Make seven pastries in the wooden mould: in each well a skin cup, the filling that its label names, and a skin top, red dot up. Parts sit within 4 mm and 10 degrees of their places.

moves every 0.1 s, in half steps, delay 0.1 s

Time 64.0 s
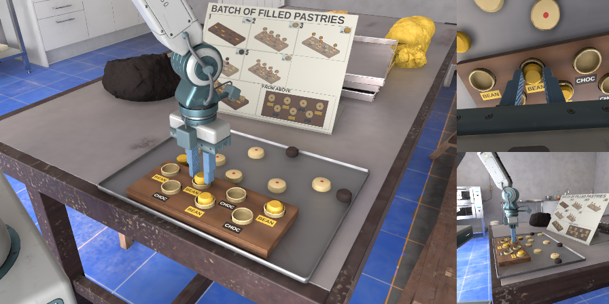C531 R487611406500600500577500437028e444480381

hold
hold
hold
R500498500
R500486500
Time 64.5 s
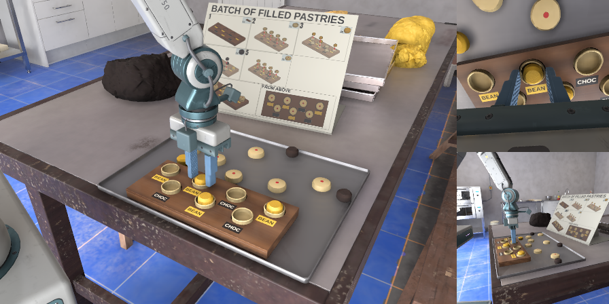C531 R487612406500600500577500437036e445480381

R497472503
R488470523
R478480545
R469494566e472506533
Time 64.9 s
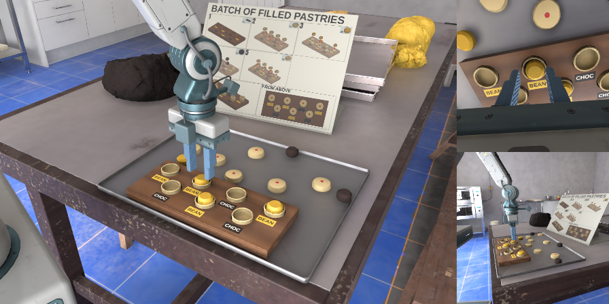C531 R486608407500600500577500437036e442478380

R465502572
R463510576
R465514572
R471518560
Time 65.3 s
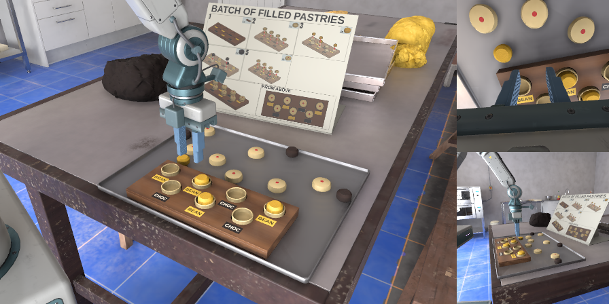C531 R480607421500600500577500437036e437480387

R478518545
R487512525
hold
R500500500
